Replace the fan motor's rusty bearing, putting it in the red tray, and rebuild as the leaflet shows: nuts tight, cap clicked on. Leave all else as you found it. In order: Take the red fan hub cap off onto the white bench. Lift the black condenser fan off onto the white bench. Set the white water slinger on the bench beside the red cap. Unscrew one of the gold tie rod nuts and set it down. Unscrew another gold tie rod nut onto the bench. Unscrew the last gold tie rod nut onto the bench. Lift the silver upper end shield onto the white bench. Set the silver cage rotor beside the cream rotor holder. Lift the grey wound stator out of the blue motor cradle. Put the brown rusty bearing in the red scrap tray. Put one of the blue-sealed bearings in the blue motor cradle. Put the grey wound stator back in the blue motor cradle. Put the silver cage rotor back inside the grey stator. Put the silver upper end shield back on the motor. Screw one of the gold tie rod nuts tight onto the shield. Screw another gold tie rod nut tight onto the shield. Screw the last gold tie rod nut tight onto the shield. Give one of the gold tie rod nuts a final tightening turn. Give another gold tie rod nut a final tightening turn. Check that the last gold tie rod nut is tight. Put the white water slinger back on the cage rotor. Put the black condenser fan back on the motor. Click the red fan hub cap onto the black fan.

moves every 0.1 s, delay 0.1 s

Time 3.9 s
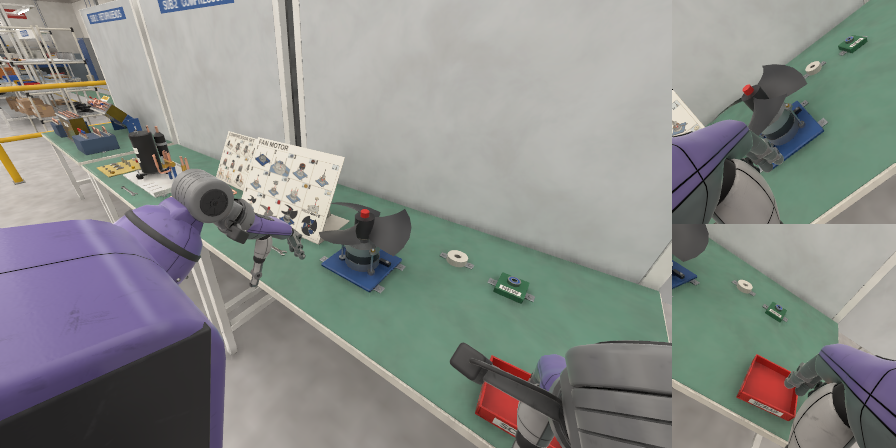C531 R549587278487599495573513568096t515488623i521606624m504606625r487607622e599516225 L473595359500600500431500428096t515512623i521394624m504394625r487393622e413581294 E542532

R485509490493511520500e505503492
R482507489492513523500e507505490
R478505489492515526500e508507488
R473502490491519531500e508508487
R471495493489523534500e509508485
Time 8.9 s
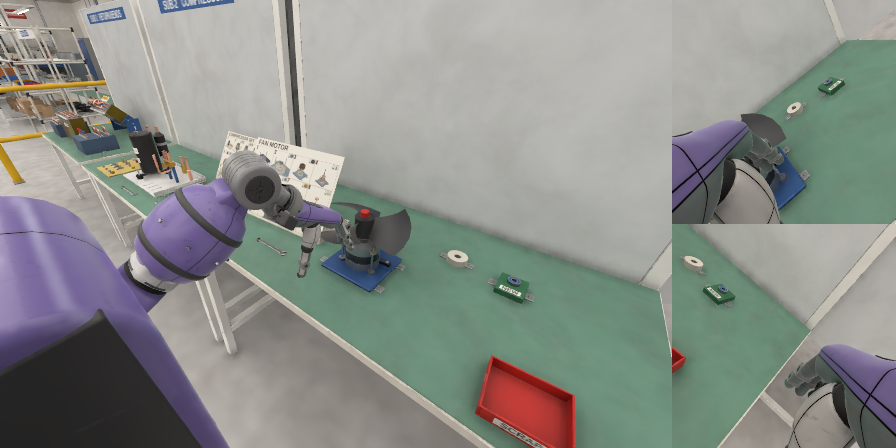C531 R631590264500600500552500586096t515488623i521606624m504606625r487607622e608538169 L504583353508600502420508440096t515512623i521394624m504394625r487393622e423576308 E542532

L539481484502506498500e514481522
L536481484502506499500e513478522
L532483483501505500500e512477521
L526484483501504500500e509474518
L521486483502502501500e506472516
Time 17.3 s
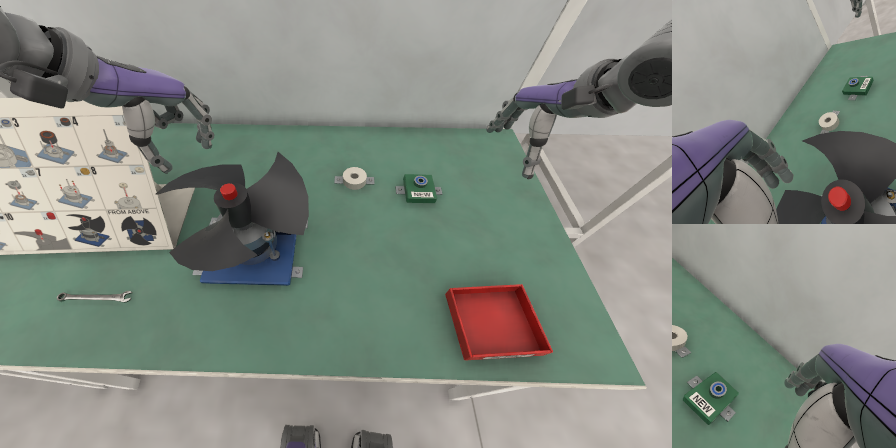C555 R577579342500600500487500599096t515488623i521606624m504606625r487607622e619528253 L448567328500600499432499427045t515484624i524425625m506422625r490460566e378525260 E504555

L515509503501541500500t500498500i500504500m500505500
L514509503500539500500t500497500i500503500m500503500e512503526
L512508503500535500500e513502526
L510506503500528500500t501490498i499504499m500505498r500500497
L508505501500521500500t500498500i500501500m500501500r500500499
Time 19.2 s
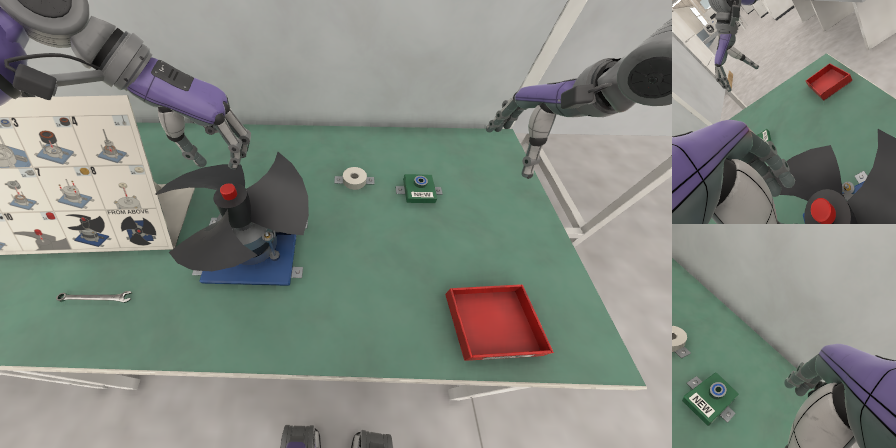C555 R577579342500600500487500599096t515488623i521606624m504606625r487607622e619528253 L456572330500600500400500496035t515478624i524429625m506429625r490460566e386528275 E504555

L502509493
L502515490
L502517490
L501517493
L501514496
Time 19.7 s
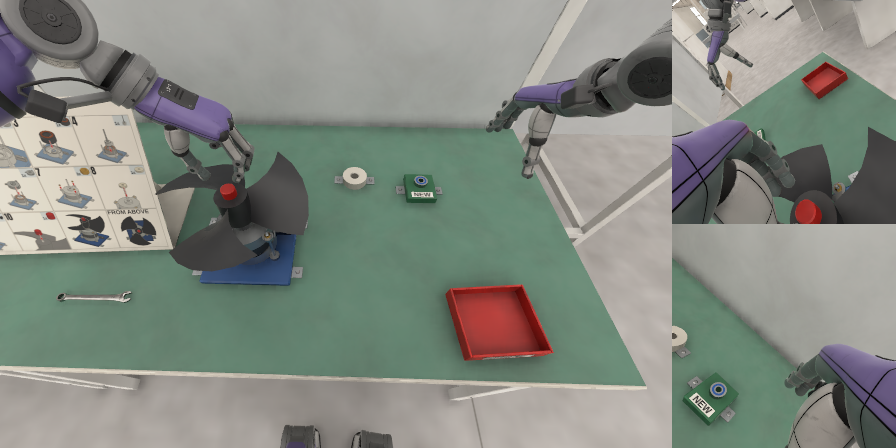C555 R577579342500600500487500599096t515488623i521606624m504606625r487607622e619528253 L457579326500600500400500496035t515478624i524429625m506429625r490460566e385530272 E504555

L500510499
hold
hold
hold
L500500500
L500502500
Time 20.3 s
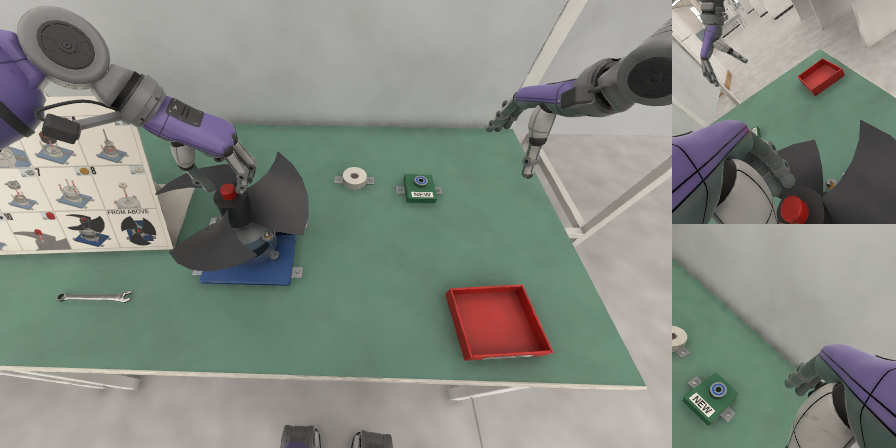C555 R577579342500600500487500599096t515488623i521606624m504606625r487607622e619528253 L457582326500600500400500496035t515478624i524429625m506429625r490460566e385531272 E504555

L500503500
L500503500
L500503500
L500504500
L500504500
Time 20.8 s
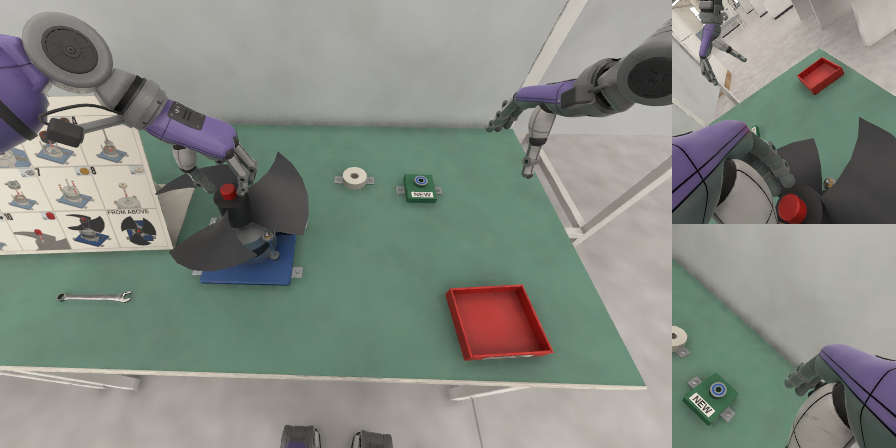C555 R577579342500600500487500599096t515488623i521606624m504606625r487607622e619528253 L457584326500600500400500496035t515478624i524429625m506429625r490460566e385532272 E504555

L500504500
L500503500
L500503500
L500504500
L500504500
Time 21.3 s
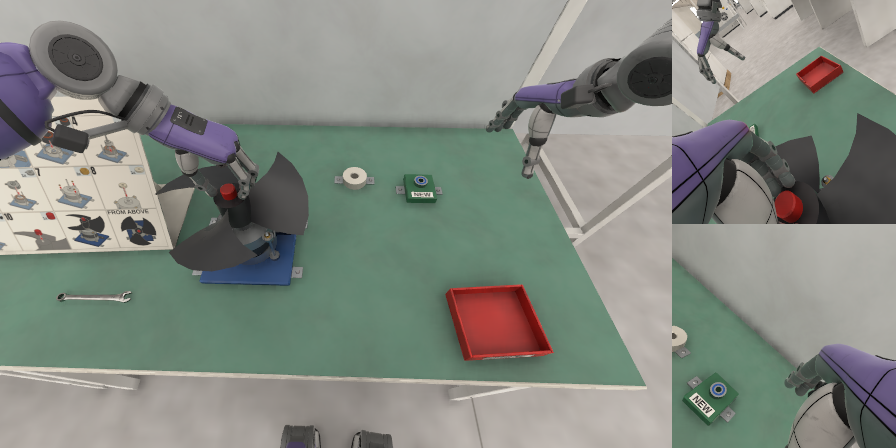C555 R577579342500600500487500599096t515488623i521606624m504606625r487607622e619528253 L457586326500600500400500496035t515478624i524429625m506429625r490460566e385532272 E504555

L500500500
hold
hold
hold
hold
hold
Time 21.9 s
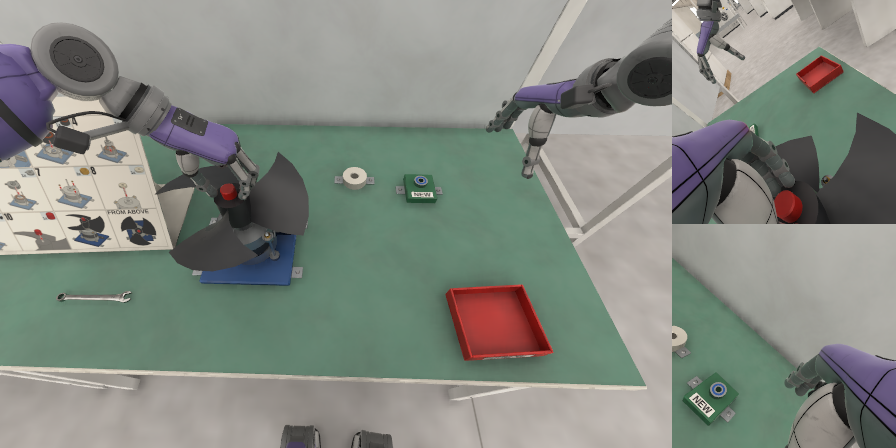C555 R577579342500600500487500599096t515488623i521606624m504606625r487607622e619528253 L457585326500600500400500496035t515478624i524429625m506429625r490460566e385532272 E504555

L499499501i500500501
L499498501
hold
hold
Li500500499
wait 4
L501500500
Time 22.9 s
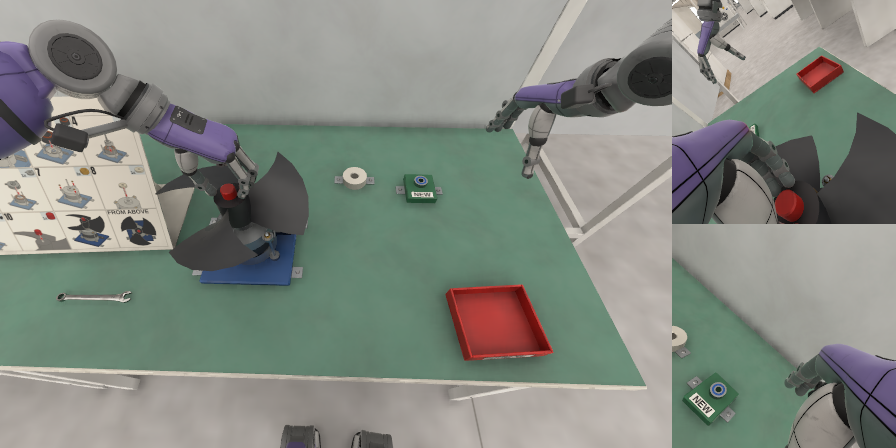C555 R577579342500600500487500599096t515488623i521606624m504606625r487607622e619528253 L457585326500600500400500496035t515478624i524429625m506429625r490460566e385532272 E504555

hold
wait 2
Lt500495500i500504500m500505500
Lt500489500i500510500m500510500
Lt500489500i500511500m500511500
Lt500490500i500510500m500510500
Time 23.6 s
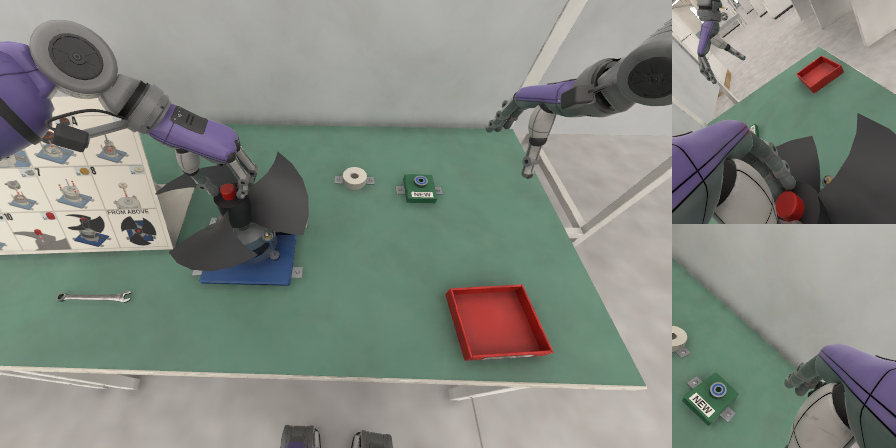C555 R577579342500600500487500599096t515488623i521606624m504606625r487607622e619528253 L457585326500600500400500496021t515471624i524435625m506436625r490460566e385532272 E504555

Lt500494498i499501499m500501499r500500499
Lt502481493i498506497m500506496r500500497
Lt503470486i498512494m500511493
Lt503471487i498514494m500513493r500500497
Lt503471487i497517494m499517493r500500497
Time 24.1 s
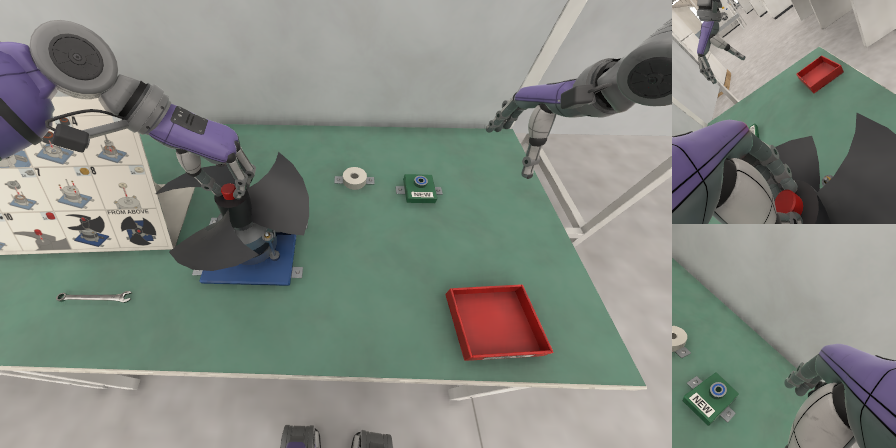C555 R577579342500600500487500599096t515488623i521606624m504606625r487607622e619528253 L457585326500600500400500496015t516467623i524437625m506437625r490459564e385532272 E504555

Lr500500497
Lr500500497
Lr500500497
hold
L500498500r500499498
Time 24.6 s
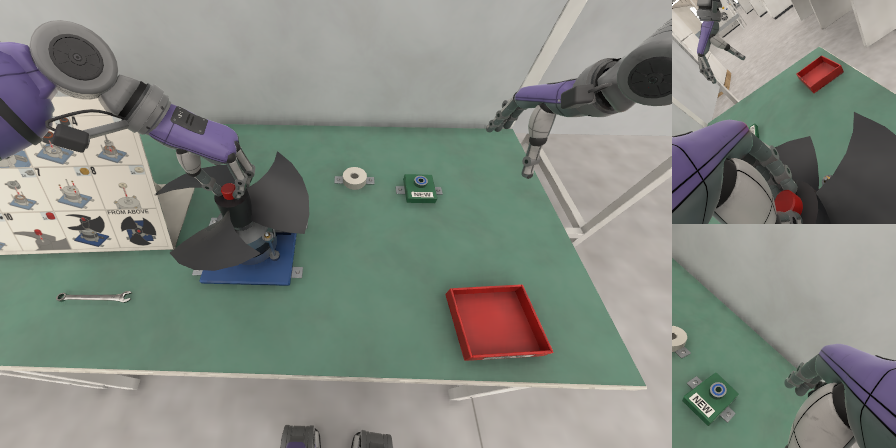C555 R577579342500600500487500599096t515488623i521606624m504606625r487607622e619528253 L457585326500600500400500496015t515468624i523437625m505438625r490459559e385532272 E504555

L500496500
L500495500
L500493500t503470487i498516494m500515492r500499499
L500492500
L500495499
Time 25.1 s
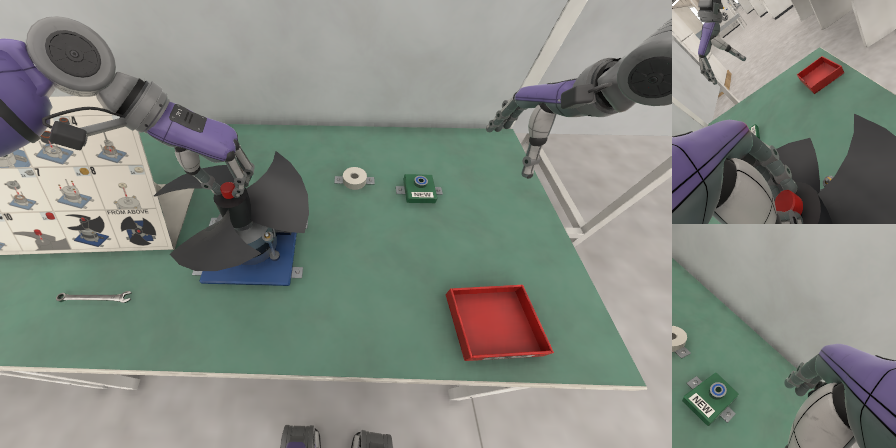C555 R577579342500600500487500599096t515488623i521606624m504606625r487607622e619528253 L457583326500600501400500496015t516468624i524438625m506438625r490458557e385531272 E504555

L500496499
L500496500
L500497500
hold
hold
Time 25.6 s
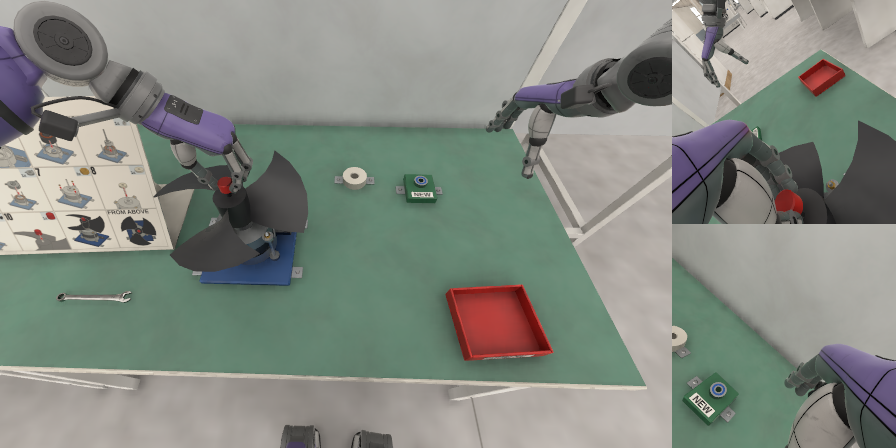C555 R577579342500600500487500599096t515488623i521606624m504606625r487607622e619528253 L457581326500600500400500496015t516468624i524438625m506438625r490458556e385531272 E504555

L500500500
hold
L501496500t501476491i498512496m500512495r500499499
L503489500500499500500t500480493i498510497m500510496
L511486498500496500500t500482494i499509497m500509496
L523487496500492500500t499484495i499508498m500508497
L535492495500488500500t500485495i499507498
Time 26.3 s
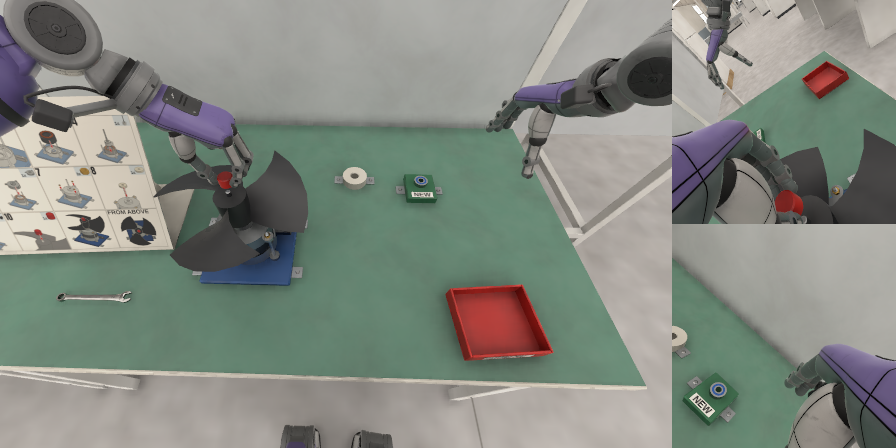C555 R577579342500600500487500599096t515488623i521606624m504606625r487607622e619528253 L460577325500600500400500492016t515469624i524438625m506438625r490457556e386530273 E504555

L545496494500484500500t500486496i499506498m500507497
L550499493500482500500t501487496e514496521
L551499493500481499500i499505498
L551499493500481499500t501488496
L550500492500482499500i499505499
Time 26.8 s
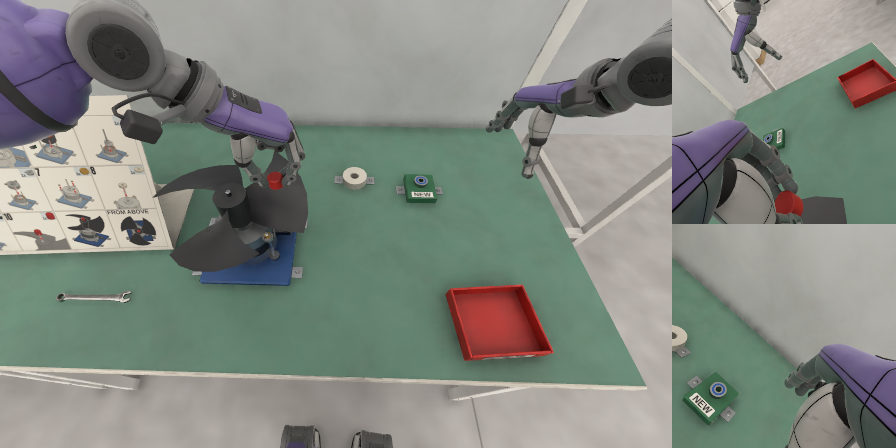C555 R577579342500600500487500599096t515488623i521606624m504606625r487607622e619528253 L484575321500600500407500463016t515469624i524438625m506438625r490457556e395529285 E504555

L550500492500482500500m499506498
L550500493500481500500
L552501493500481499500t500488497
L550502493500481499500t500489497e553501530
L549508493500482500500
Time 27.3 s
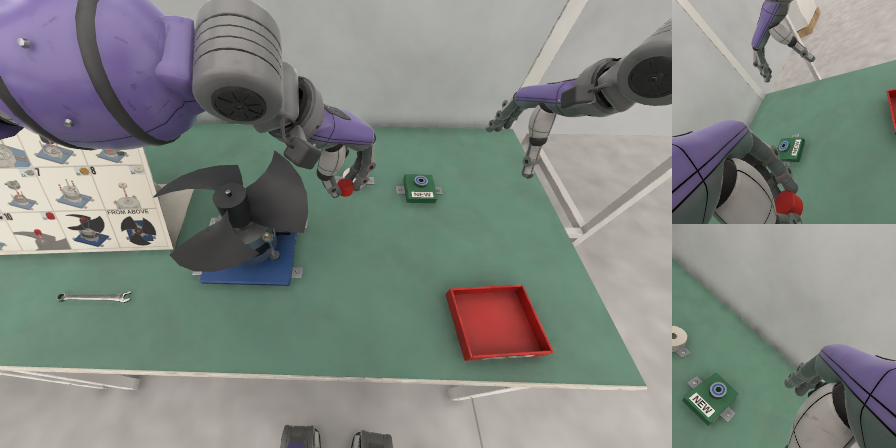C555 R577579342500600500487500599096t515488623i521606624m504606625r487607622e619528253 L512576317500600499426499432016t515469624i524438625m506438625r490457556e418530301 E504555

L546516494501483500500t501489497
L541528494501485500500
L532539495500488500500
L522549496500492499500e528529500
L511554498500496499500e514530496
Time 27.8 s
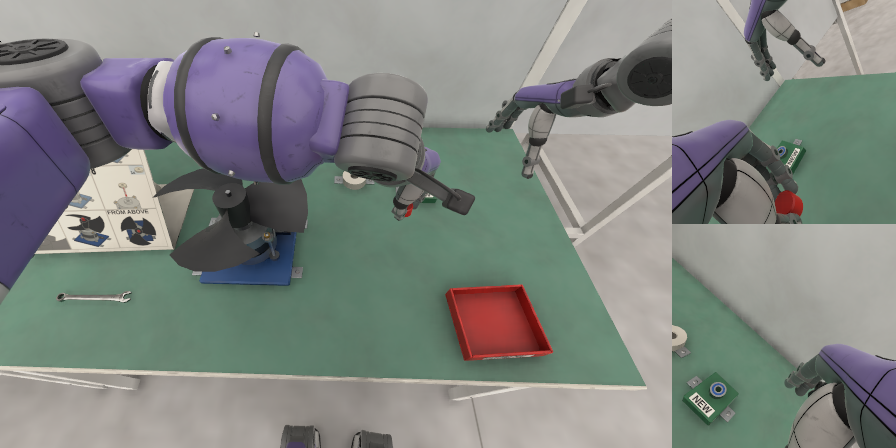C555 R577579342500600500487500599096t515488623i521606624m504606625r487607622e618528253 L531592314500600500445500417016t515469624i524438625m506438625r490457556e443540307 E504555

L503555499501498500500e506530493
L500556500e503531491
L499552500500500500500e501528490
L499546500e501525491
L499536500e501519493
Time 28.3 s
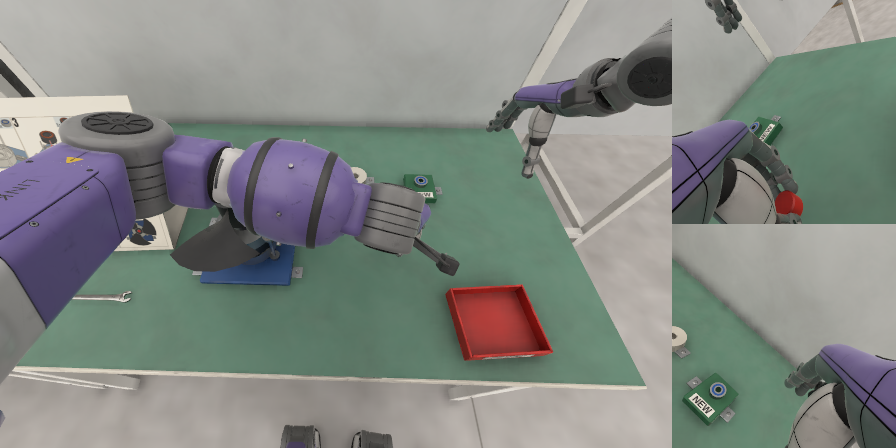C555 R577579342500600500487500599096t515488623i521606624m504606625r487607622e618528253 L533617314499600500446500416016t515469624i524438625m506438625r490457556e445555303 E504555

L499524500
L499516500
L500510500
L500507500
hold
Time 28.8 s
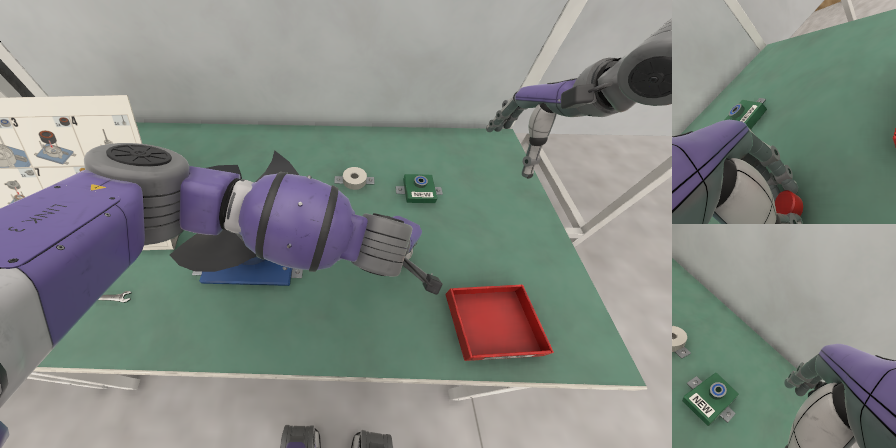C555 R577579342500600500487500599096t515488623i521606624m504606625r487607622e619528253 L533627313500600500446500416016t515469624i524438625m506438625r490457556e446559301 E504555

hold
hold
Lt501494499i499503499m500503499
Lt500499500i500501500m500501500
Lt500501500i500499500m500499500
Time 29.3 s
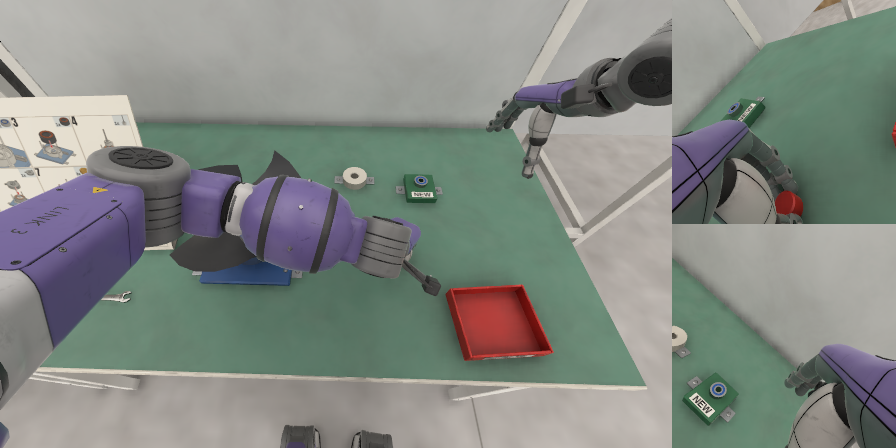C555 R577579342500600500487500599096t515488623i521606624m504606625r487607622e619528253 L532627313500600500446500416018t515470624i524437625m506437625r490457556e446560301 E504555

Lt500501500i500498500m500498500
Lt500502500i500497500m500497500
Lt500502500i500497500m500497500
Li500497500m500497500r500501501
Lr500502505
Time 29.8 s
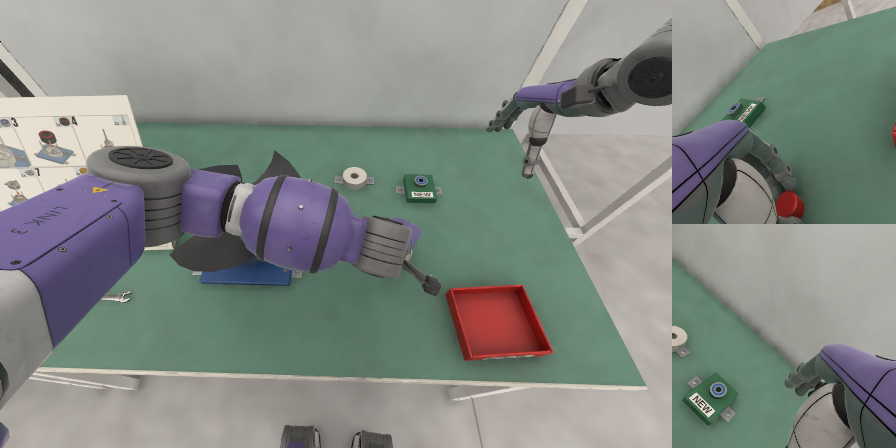C555 R577579342500600500487500599096t515488623i521606624m504606625r487607622e619528253 L532627313500600500446500416024t515473624i524433625m506433625r490457556e446560301 E504555

Lt500501500r500503506
Lm501500500r500502506
Lm501500500r500501505
Lr500500504
hold
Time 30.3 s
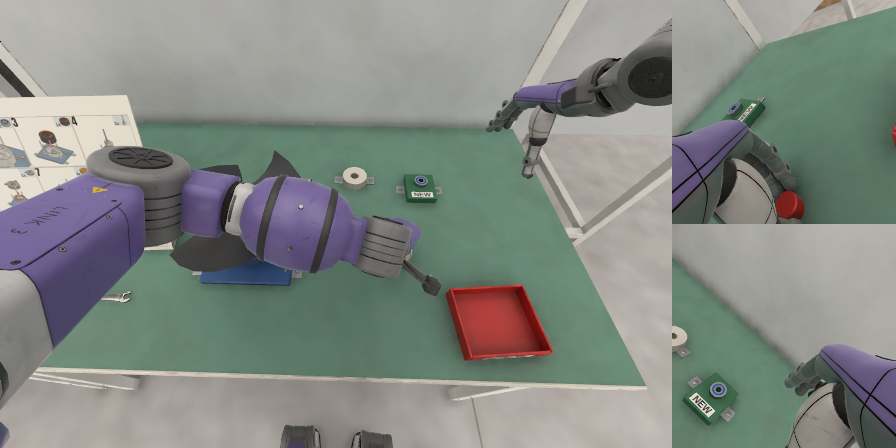C555 R577579342500600500487500599096t515488623i521606624m504606625r487607622e619528253 L532627313500600500446500416026t515474624i524433625m507433625r490460565e446560301 E504555

hold
L500492500t500506500i500495500m500495500
L500483500t500511500i500489500m500489500
L500470500t500516500i500485500m500485500e497483507
L500460499t500516500i500484500m500484500e497477509
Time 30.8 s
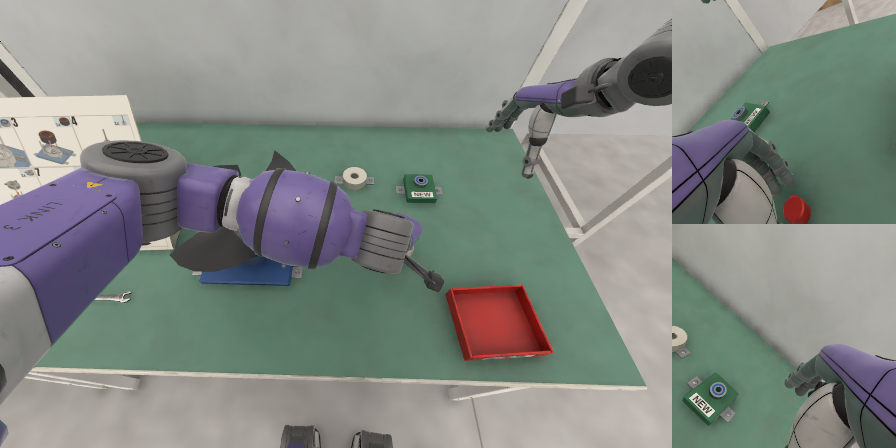C555 R577579342500600500487500599096t515488623i521606624m504606625r487607622e619528253 L532621313500600500446500416047t515484624i524422626m507422626r490460566e445556302 E504555

L500450500e497472510
L500446500e497470510
L497444501e496469509
L493443502e492468507
L482447503500499500500e482469503
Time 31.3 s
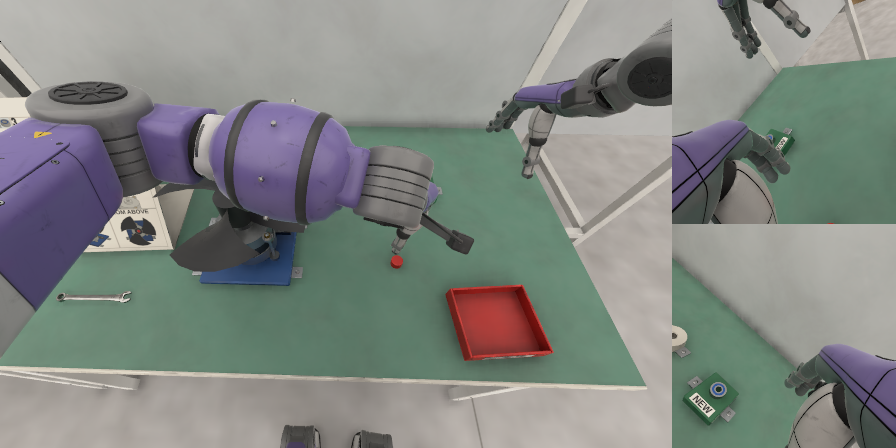C555 R577579342500600500487500599096t515488623i521606624m504606625r487607622e618528253 L530590314500600500446500416069t515495624i524411625m507411625r490460566e443541307 E504555

L471454504e471472499
L458465507500498500500e458478493
L450478508499498500500e451486487
L446489509499498500500e446491480
L444496509500498501500
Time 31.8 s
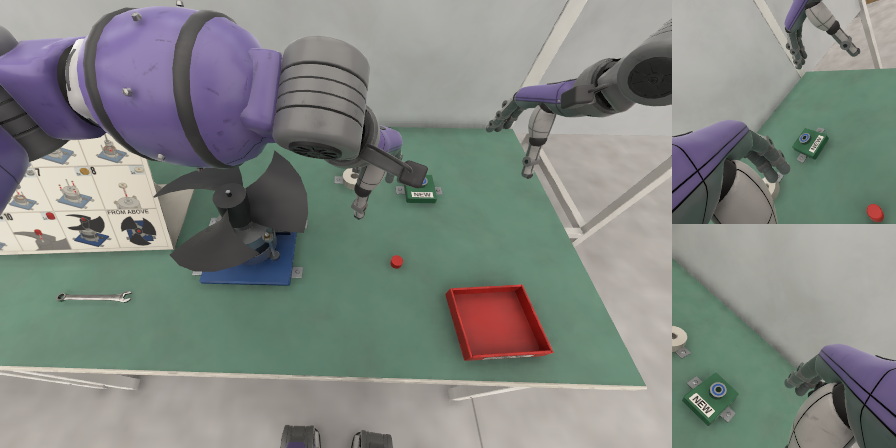C555 R577579342500600500487500599096t515488623i521606624m504606625r487607622e619528253 L510577317500600500449500414069t515495624i524411625m507411625r490460566e421531302 E504555

L442498509500497501500
L443500508499497500500
L444500509499498500500
L443500509500498501500e456494458
L443500509500497501500e461492456
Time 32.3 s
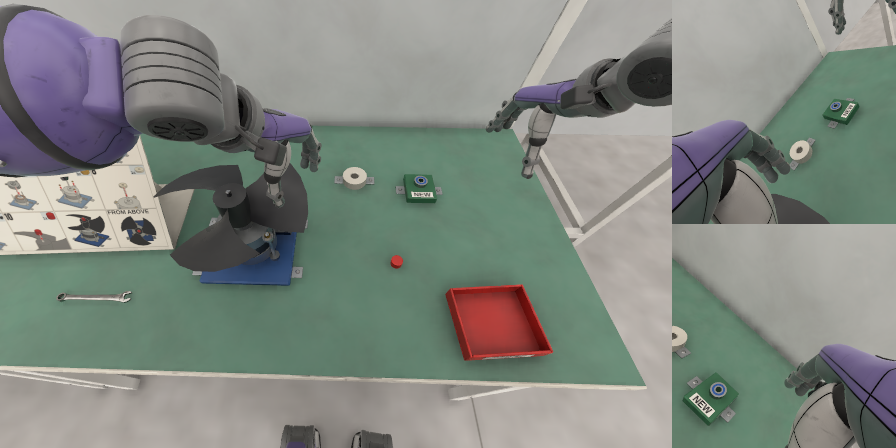C555 R577579342500600500487500599096t515488623i521606624m504606625r487607622e619528253 L480576323500600500452500412069t515495624i524411625m507411625r490460566e394529284 E504555

L445499508500497500500
L450498508
L458500506500498500500
L469500505
L481500503
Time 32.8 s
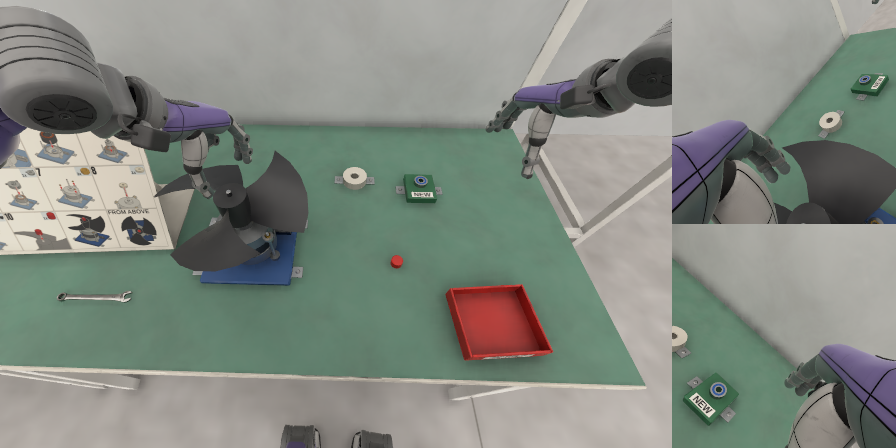C555 R577579342500600500487500599096t515488623i521606624m504606625r487607622e619528253 L456576327500600500456501410069t515495624i524411625m507411625r490460566e381528265 E504555

L491500502
L497500501
hold
hold
L502505499500499500500
L504511498500498500500
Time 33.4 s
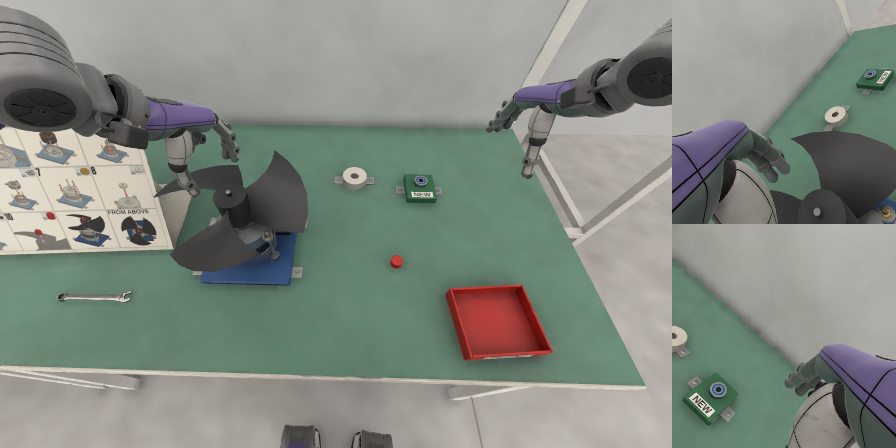C555 R577579342500600500487500599096t515488623i521606624m504606625r487607622e619528253 L454577327500600500457500410069t515495624i524411625m507411625r490460566e380528263 E504555

L505517497500497500500
L505519497500497500500
L504518498
L502515499
L501513500
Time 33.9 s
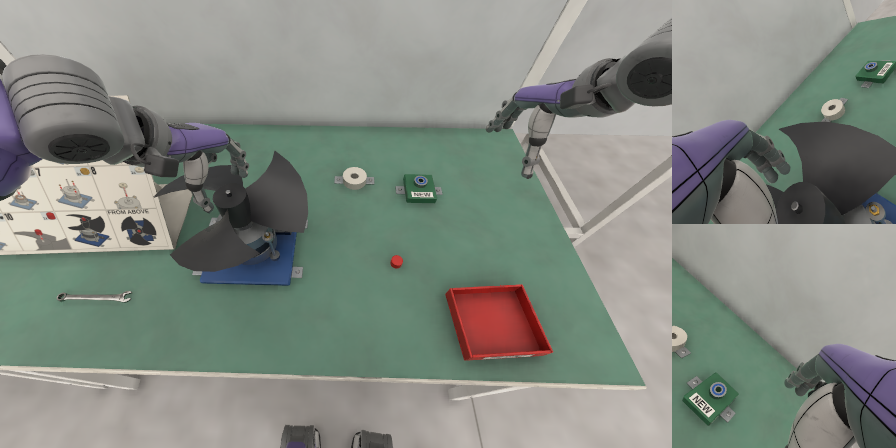C555 R577579342500600500487500599096t515488623i521606624m504606625r487607622e618528253 L456585326500600500459500409069t515495624i524411625m507411625r490460566e381530265 E504555

L501513500
L502510500
L502507500
L502504500
hold
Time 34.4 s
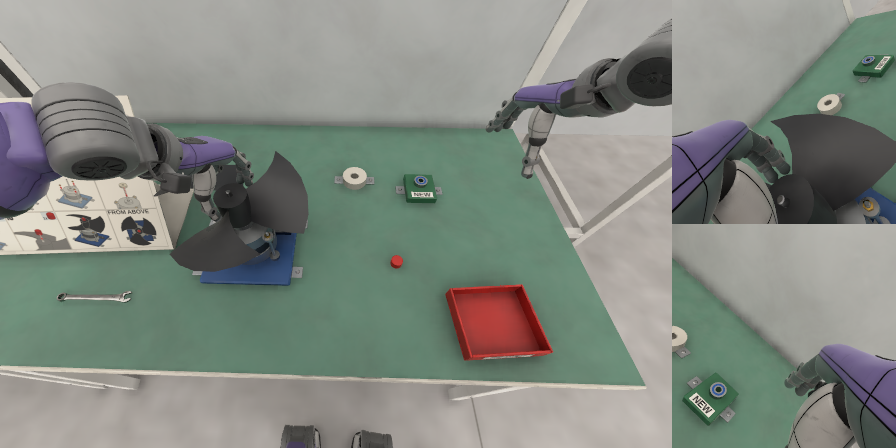C555 R577579342500600500487500599096t515488623i521606624m504606625r487607622e619528253 L457590326500600500459500409069t515495624i524411625m507411625r490460566e382532266 E504555

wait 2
Lt500494500i500505500m500505500
hold
Li500505500m500505500
Lt501495500i500505500m500505500
Li500505500m500505500
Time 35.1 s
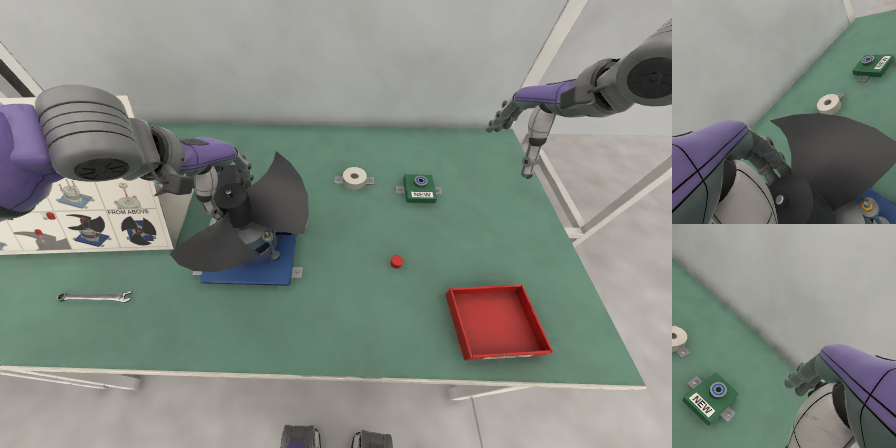C555 R577579342500600500487500599096t515488623i521606624m504606625r487607622e619528253 L457590326500600500459500409058t514490624i524417625m507417625r490460566e382532266 E504555

Lt500496500i500505500m500505500
Lt500496500i500505500m500505500
Lt500501500i500505500m500505500
Lt501499500i500501500m500501500
Lt501490499i499503499m500503499r500500499
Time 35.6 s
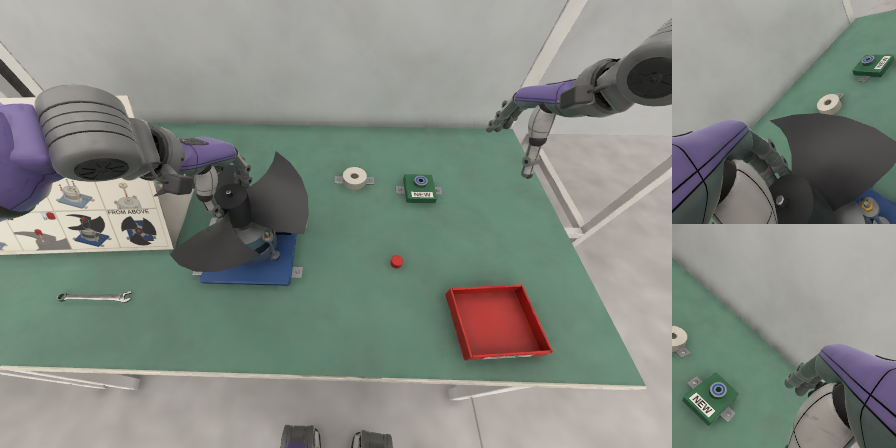C555 R577579342500600500487500599096t515488623i521606624m504606625r487607622e619528253 L457590326500600500459500409050t514488624i524423626m507423626r490460566e382532266 E504555

Lt501481498i499506499m500506498r500500497
Lt501478496i499509498m499509497
Lr500500497
Lt502479496i499511498m500511497r500500497
hold
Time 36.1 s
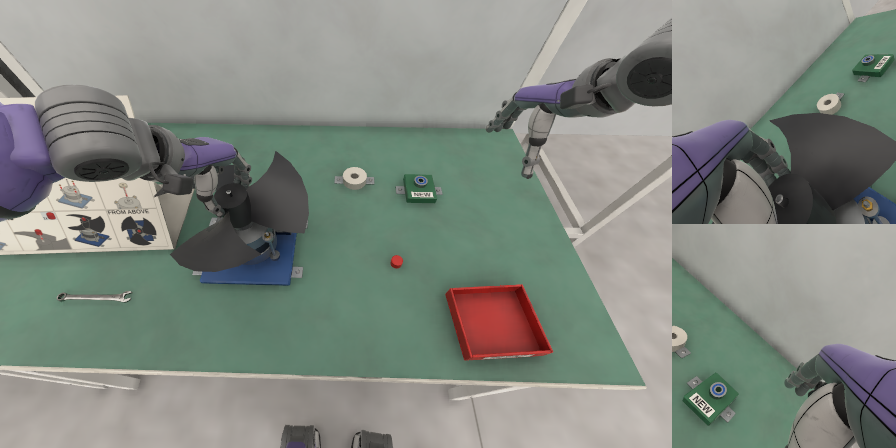C555 R577579342500600500487500599096t515488623i521606624m504606625r487607622e619528253 L457590326500600500459500409046t514485624i523423625m506423625r490460562e382532266 E504555

Lr500500497
hold
L500496500r500499497
L500488500
L500480500
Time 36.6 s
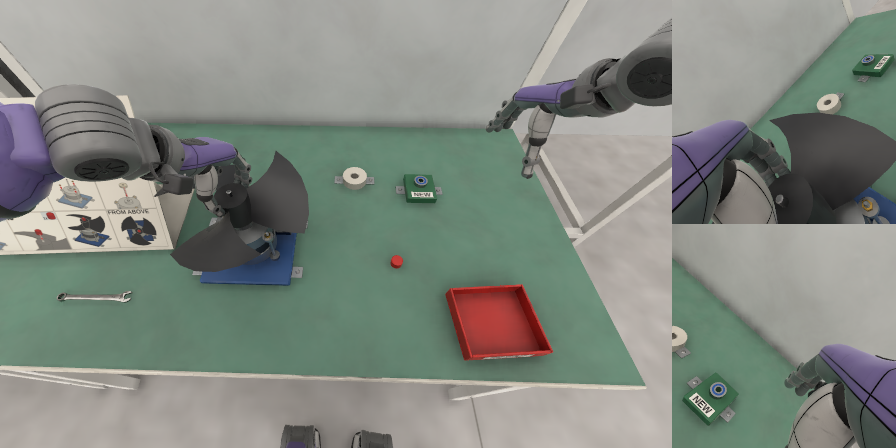C555 R577579342500600500487500599096t515488623i521606624m504606625r487607622e619528253 L457588326500600500460500409046t515485624i523423625m507423625r490459557e381532266 E504555

L500475500r500499499
L500473500
L500471500e499488500
L500471500r500499499
L500469501
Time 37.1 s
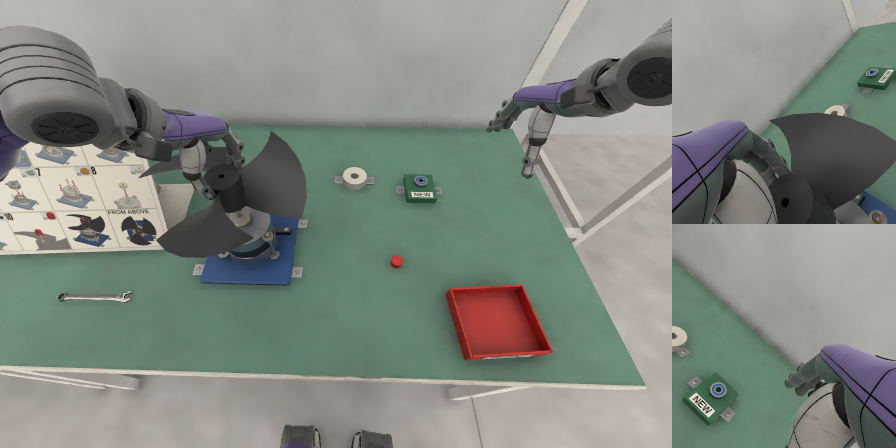C555 R577579342500600500487500599096t515488623i521606624m504606625r487607622e619528253 L456576326500600500459500409046t515485624i523423625m507423625r490458556e381527265 E504555

L502474511500499500500
L504485530500498500500
L506493546499498500500
L506498554499498500500
L507499557500497500500e525499535
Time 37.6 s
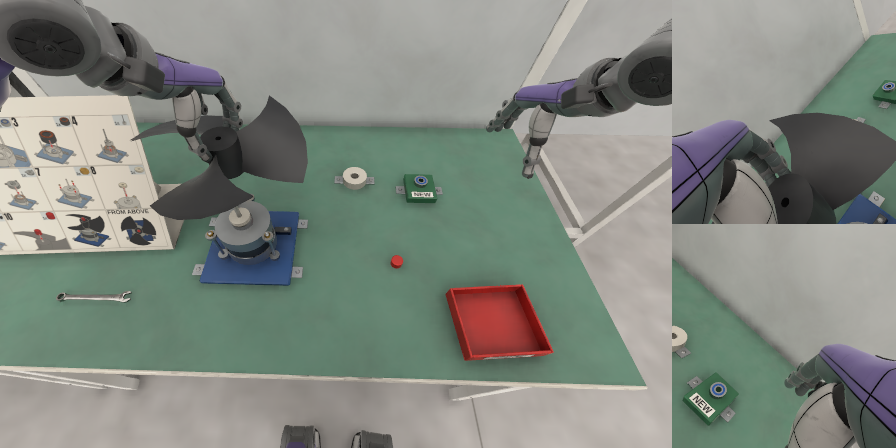C555 R577579342500600500487500599096t515488623i521606624m504606625r487607622e619528253 L458567339500600499462499408046t515485624i524423625m507423625r490457555e388525277 E504555

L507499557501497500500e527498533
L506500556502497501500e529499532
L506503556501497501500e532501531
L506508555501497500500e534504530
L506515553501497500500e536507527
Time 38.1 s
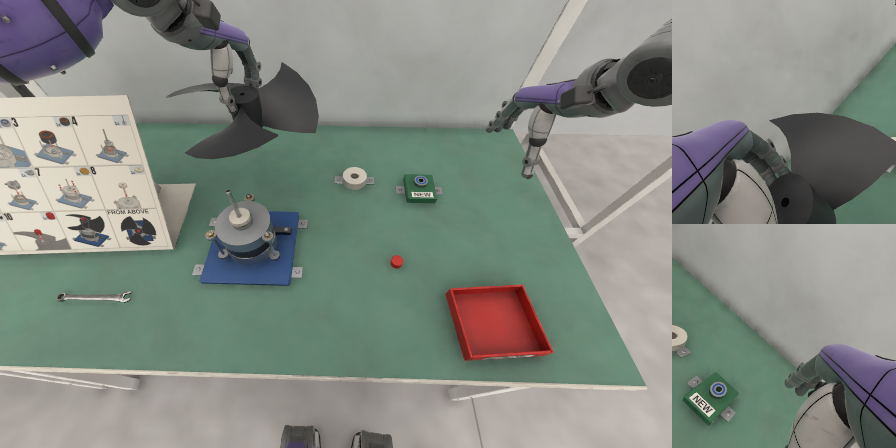C555 R577579342500600500487500599096t515488623i521606624m504606625r487607622e619528253 L462567369500600499466499406046t515485624i524423625m507423625r490457555e404525293 E504555

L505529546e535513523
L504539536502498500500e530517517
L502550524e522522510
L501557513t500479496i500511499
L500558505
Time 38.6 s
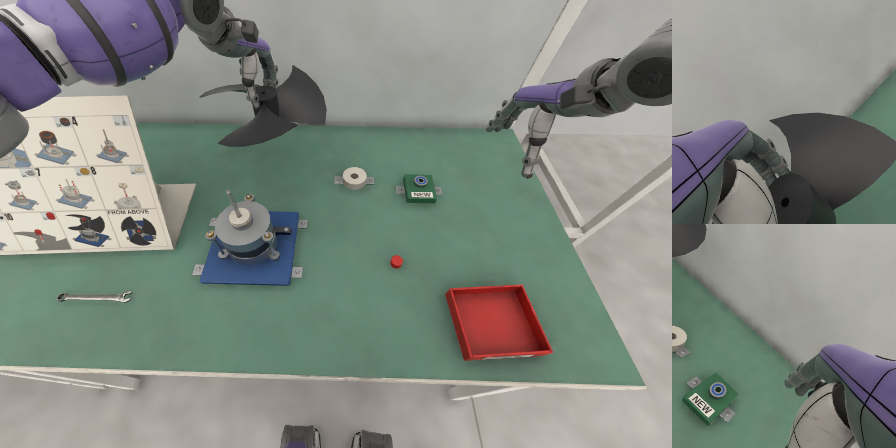C555 R577579342500600500487500599096t515488623i521606624m504606625r487607622e618528253 L465586388500600499469499405046t515485624i524423625m507423625r490457555e419535301 E504555

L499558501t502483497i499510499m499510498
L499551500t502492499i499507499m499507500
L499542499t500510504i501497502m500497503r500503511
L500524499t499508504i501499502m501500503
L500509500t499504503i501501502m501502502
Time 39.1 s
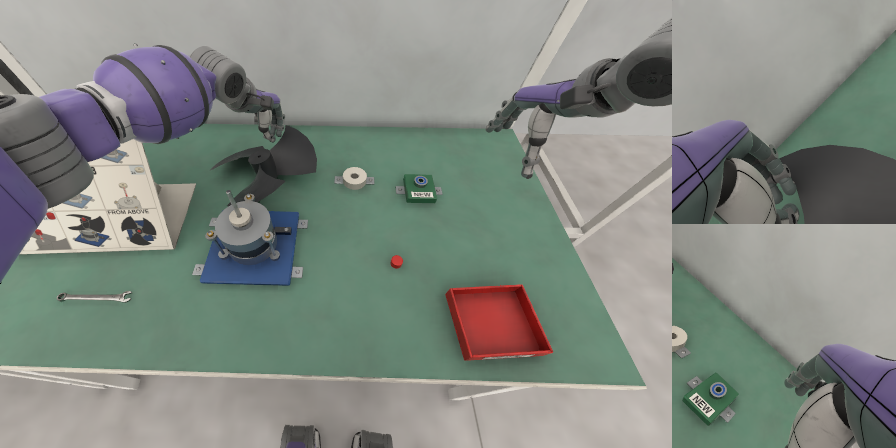C555 R577579342500600500487500599096t515488623i521606624m504606625r487607622e618528253 L465612388500600500469500405020t515469624i524434625m506434625r490460564e424546301 E504555

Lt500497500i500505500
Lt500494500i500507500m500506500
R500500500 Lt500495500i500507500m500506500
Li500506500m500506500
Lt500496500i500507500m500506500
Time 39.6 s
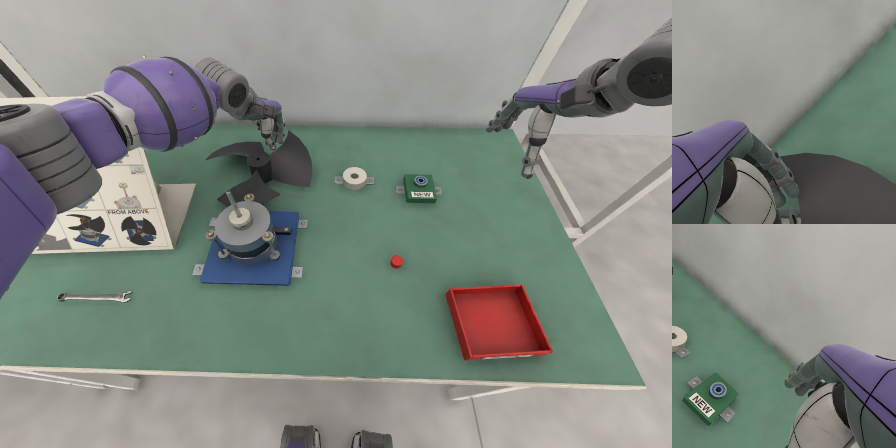C555 R577579342500600500487500599096t515488623i521606624m504606625r487607622e618528253 L465612389500600500469500405006t515464624i524443626m507443626r490460566e424546301 E504555

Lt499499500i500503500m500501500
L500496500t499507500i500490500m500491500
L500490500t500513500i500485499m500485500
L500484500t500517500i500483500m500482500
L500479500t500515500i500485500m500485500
